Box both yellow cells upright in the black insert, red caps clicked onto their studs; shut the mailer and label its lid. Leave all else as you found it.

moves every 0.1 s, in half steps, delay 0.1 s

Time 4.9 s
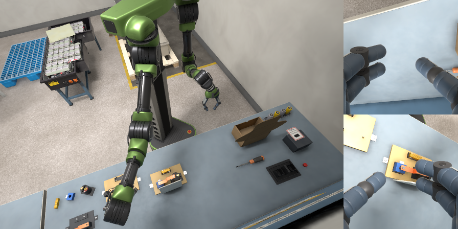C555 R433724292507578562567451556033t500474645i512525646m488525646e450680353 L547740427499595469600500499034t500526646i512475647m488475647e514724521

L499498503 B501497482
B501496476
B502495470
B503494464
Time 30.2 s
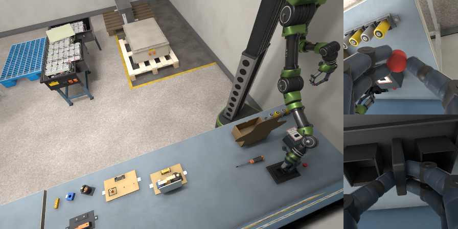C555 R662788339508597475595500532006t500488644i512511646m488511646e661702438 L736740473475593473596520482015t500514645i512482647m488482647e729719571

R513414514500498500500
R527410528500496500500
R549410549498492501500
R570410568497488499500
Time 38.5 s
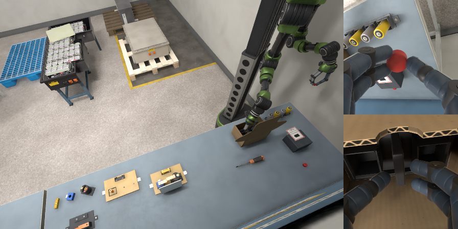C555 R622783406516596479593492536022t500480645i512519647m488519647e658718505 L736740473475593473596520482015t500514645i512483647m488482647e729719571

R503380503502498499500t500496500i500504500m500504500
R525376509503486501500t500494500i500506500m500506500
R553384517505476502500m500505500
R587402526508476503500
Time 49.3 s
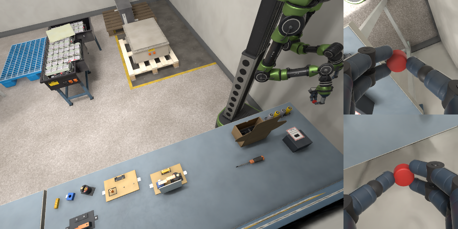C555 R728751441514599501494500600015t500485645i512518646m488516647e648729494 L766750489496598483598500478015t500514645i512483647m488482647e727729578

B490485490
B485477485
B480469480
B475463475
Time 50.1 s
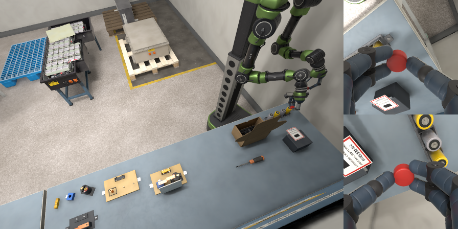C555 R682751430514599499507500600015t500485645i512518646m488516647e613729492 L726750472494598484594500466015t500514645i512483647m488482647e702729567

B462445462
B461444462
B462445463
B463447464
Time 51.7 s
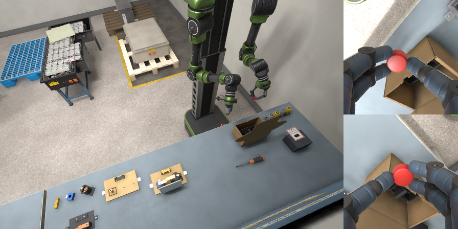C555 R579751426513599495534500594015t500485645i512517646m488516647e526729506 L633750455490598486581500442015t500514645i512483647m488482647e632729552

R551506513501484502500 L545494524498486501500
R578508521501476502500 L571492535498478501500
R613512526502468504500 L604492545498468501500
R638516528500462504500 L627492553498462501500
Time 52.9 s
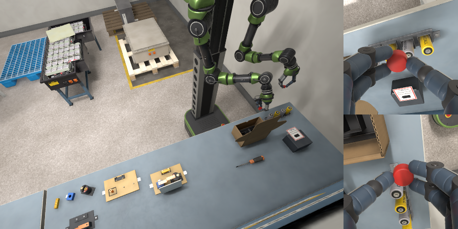C555 R642760438505600501472500596015t500485645i512517646m488516647e556725489 L691746478499597478600501498015t500514645i512483647m488482647e626729553

R652530531497456503500 L644488563498456496500
R650530530497456503500 L644488563499454498500
R633528526497460503500 L641488561497454499500
R612526522498466501500 L639488560497456499500
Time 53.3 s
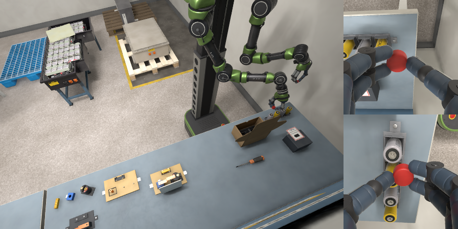C555 R669765443501600501448500585015t500485645i512517646m488516647e575716486 L717744488505597477597501525015t500514645i512483647m488482647e633729543

R580520518498476501500 L625488553498462496500
R550514511499484498500 L605488547498468496500
R524506505499492498500 L575490533500476496500
R507502501499496498500 L549492523499484498500
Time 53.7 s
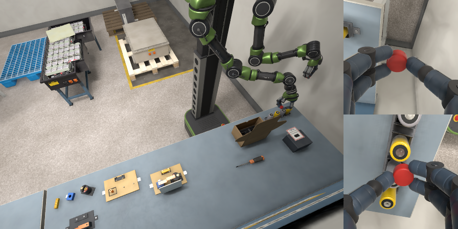C555 R683769446499600500436499577015t500485645i512517646m488516647e589707484 L739743497511597477589501545015t500514645i512483647m488482647e646728537

L523494512
hold
L501498502501498497500
L498498501
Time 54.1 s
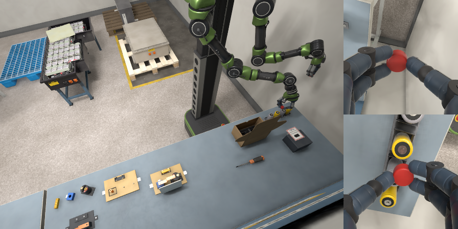C555 R684769446500600500435500576015t500485645i512517646m488516647e590706484 L743742499512597477587501550015t500514645i512483647m488482647e651727536

hold
L496498500500500500500
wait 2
R492496501
hold
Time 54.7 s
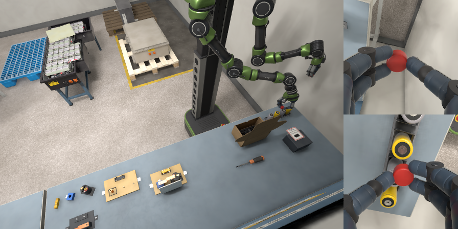C555 R684769446500600500435500576015t500485645i512517646m488516647e590706484 L744742499513597478586500550015t500514645i512483647m488482647e651727536

R492496501 Li500510496m500506498
hold
hold
hold
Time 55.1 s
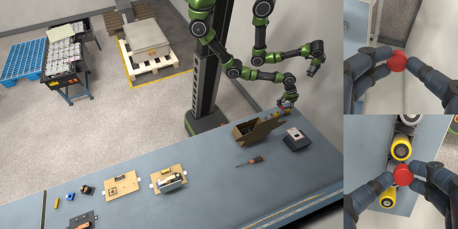C555 R683769446500600500436500576015t500485645i512517646m488516647e589707484 L743742499513597478586500550015t500514645i512483647m488482647e651727536

R495508498 Lt500494498i500508498m500504499
R491520495
R488536492
R487546490
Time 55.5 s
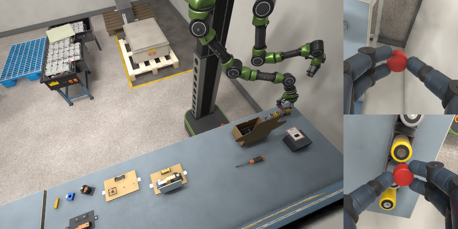C555 R683771445500600500435500576015t500485645i512517646m488516647e589707484 L744742499513597478586500550015t500515646i512483647m488482647e651727536

R488544492
R491534495
R495524498
R496520500t500506498i500495499m500496499
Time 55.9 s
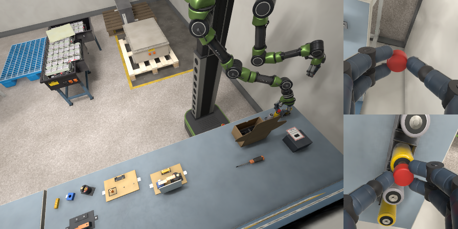C555 R681778444500600500435500576015t500485645i512517646m488516647e589707483 L743742499513597478586500550015t500515646i512483647m488482647e651727536

R498512501t500502499i500498499m500498499
Rt500499500i500501500m500501500
Rt500498500i500502500m500502500
Rt500497500i500503500m500503500
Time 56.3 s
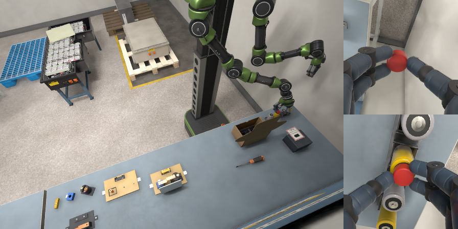C555 R682781444500600500436500576017t500484645i512518646m488517647e589706483 L744742499513597478586500550015t500515646i512483647m488482647e651727536

Rt500497500i500503500m500503500
Rt500497500i500503500m500503500
Rt500497500i500501500
Ri500499500
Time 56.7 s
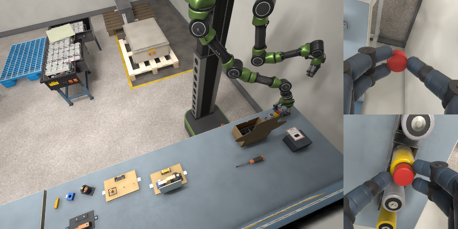C555 R682781444500600500436500576025t500479645i512522646m488521647e589706483 L744742499513597478586500550015t500515646i512483647m488482647e651727536

Ri500499500
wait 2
R493486503
R491474504
R489468505
R490470507
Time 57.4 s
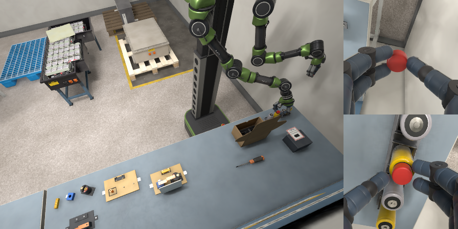C555 R681779444500600500436500576026t500478645i512521646m488521647e588707483 L744742499513597478586500550015t500515646i512483647m488482647e651727536

R485480515
R481488521
R481496521
R482502519
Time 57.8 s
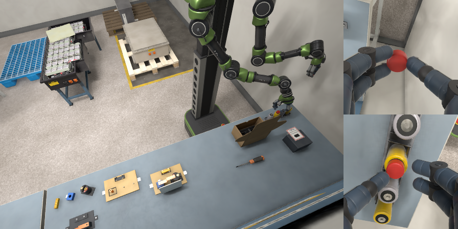C555 R679775446500600500436500576026t500478645i512521646m488521647e585710485 L743742499513597478586500550015t500515646i512483647m488482647e651727536

R488506512
R494510507
R497512503
R498514501
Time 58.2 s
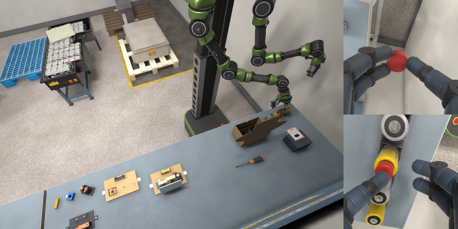C555 R677777448500600500435500576026t500478645i512521646m488521647e583712486 L743742499513597478586500550015t500515646i512483647m488482647e651727536

R498514501
R496516502
R494520502t500498501
R494522502
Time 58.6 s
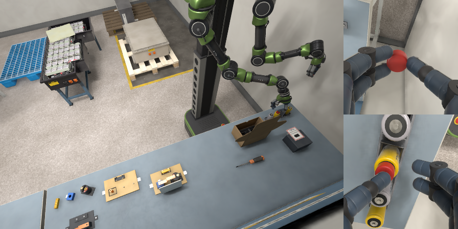C555 R678778448501600499436501576024t500480645i512521646m488521647e583711486 L743742499513597478586500550015t500515646i512483647m488482647e651727536

Rt500496502
hold
Rt500494503
hold
Rt500493503
Rt500492503
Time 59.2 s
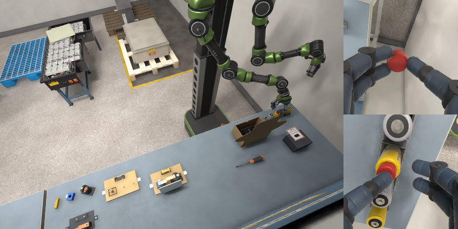C555 R678778448501600498436502576022t500481644i512521646m488521647e584711486 L743742499513597478586500550015t500515646i512483647m488482647e651727536

R492512506t500489503i500502500m500501500
R492502506t500488503
R494490502t500488503
R497484499t500490503m500501500
R501482493
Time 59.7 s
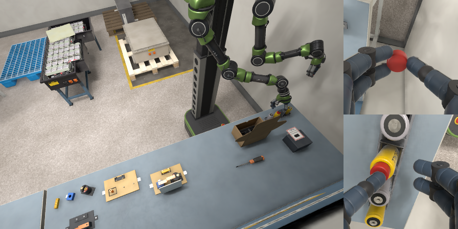C555 R677777448500600499436501576033t500472647i512523646m488522647e583711486 L744743499513597478586500550015t500515646i512483647m488482647e651727536

R507482486t500502500
R514490481t500507498
R517498480t500507498
R514506483
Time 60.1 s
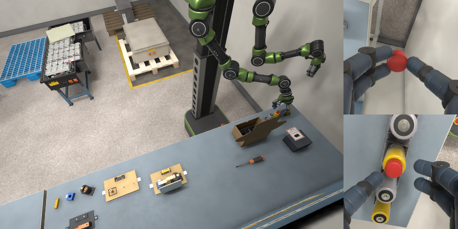C555 R679775446500600500435500576032t500473647i512523646m488522647e585710485 L743742499513597478586500550015t500515646i512483647m488482647e651727536

R507512491
R500516496
R497520499
R498520501
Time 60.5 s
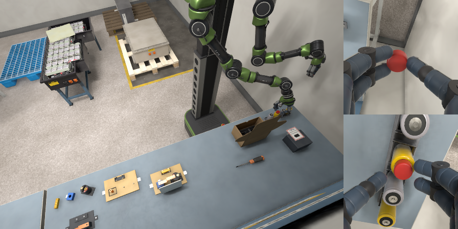C555 R681778444500600500436500576030t500476646i512523646m488522647e588707483 L744742499513597478586500550015t500515646i512483647m488482647e651727536

R496518502
R496514502
hold
hold
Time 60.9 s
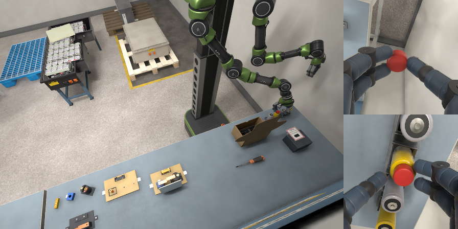C555 R681781444500600500435500576030t500476646i512523646m488522647e589706483 L743742499513597478586500550015t500515646i512483647m488482647e651727536

hold
Rt500505500i500496500m500495500
Rt500506500m500494500
Rt500506500i500496500
Rt500506500i500496500m500499500
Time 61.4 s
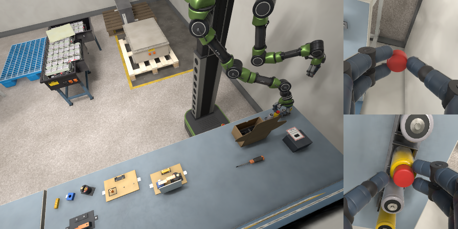C555 R681781444500600500436500576024t500479646i512520646m488519647e589706483 L743742499513597478586500550015t500515646i512483647m488482647e651727536

Rt500506499i500496500
Rt500501499i500500501m500498499
Rt500504498i500497499m500494498
Rt500508497i500493497m500490497
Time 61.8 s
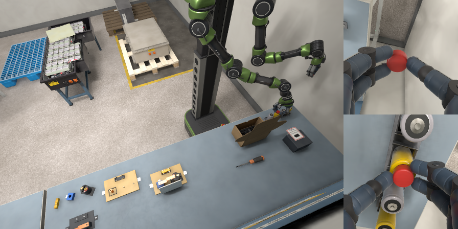C555 R681781444500600500435500576019t500483646i512519647m488519647e589706483 L744742499513597478586500550015t500515646i512483647m488482647e651727536

Rt500511496i500491497m500489497
Rt500509496i500493497m500491497
Rt500509497
hold
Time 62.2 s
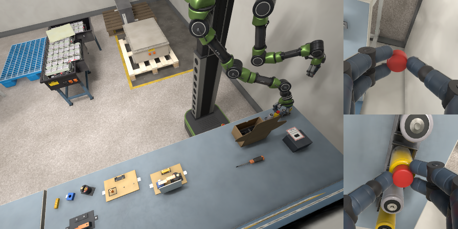C555 R681782444500600500435500576017t500484645i512518647m488518647e589706483 L744742499513597478586500550015t500515646i512483647m488482647e651727536

R498496501
R498494501
R498492501
R498490501
R498488501
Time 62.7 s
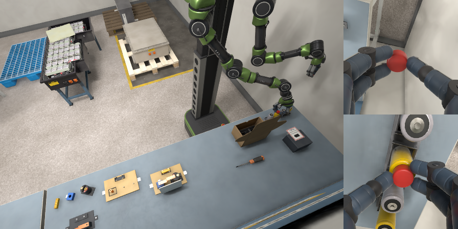C555 R681781444500600500436500576017t500484645i512519647m488518647e589706483 L744742499513597478586500550015t500515646i512483647m488482647e651727536

R497484499
R497484499
R496486500
R496490502t500510496
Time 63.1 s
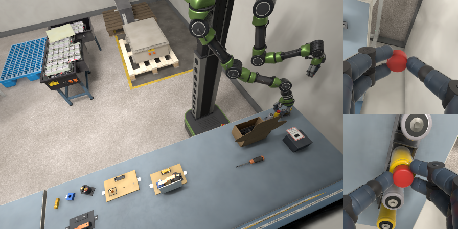C555 R681779444500600500436500576017t500484645i512519647m488518647e589707483 L744742499513597478586500550015t500515646i512483647m488482647e651727536

Rt500511496i500491497m500489496
Rt500512495i500490497m500488496
hold
hold
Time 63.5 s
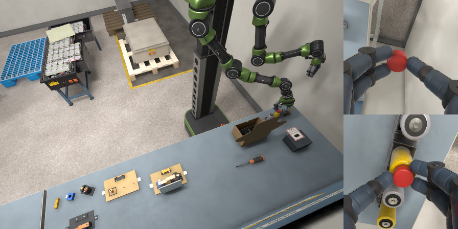C555 R681778444500600500436500576017t500484645i512519647m488518647e588707483 L744742499513597478586500550015t500515646i512483647m488482647e651727536

R498486501 L491502493501502502500
R498470501499500498500 L482508479503504501500
R498444501 L467520458506508504500
R496420500 L450532439509512505500
